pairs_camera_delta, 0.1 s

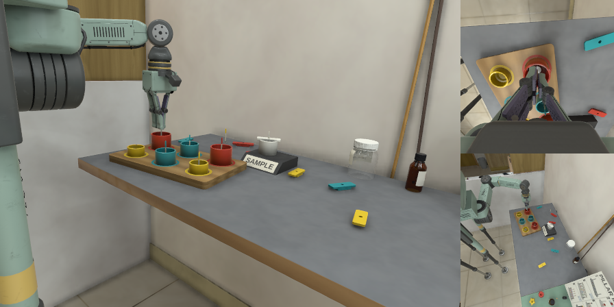R -206 -90 935, -6 96 28, 69 -16 71, 1. Base. Camera 273, 6 -96 -27

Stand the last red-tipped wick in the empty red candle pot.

position x=+0 y=+9 z=+2 rotation rx=+0.1 ry=+0.0 rz=+0.0 grip=-1 | base forward=+0 left=+0 turn_left=+0.0
